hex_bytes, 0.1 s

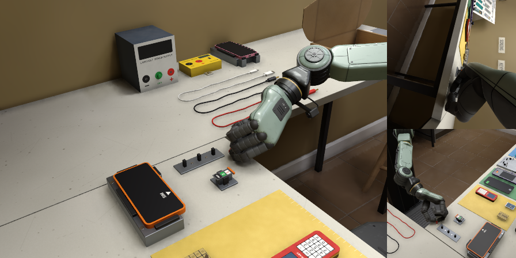R 51 454 650, -81 57 13, -16 0 -99, 0, tips 22 44 129, 25 67 131, 8 52 86, -13 48 77. Camera 461, -3 52 85, 100 6 0

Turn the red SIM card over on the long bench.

800800800800800800FFF8007DC8017FA8248018017FF814800800800
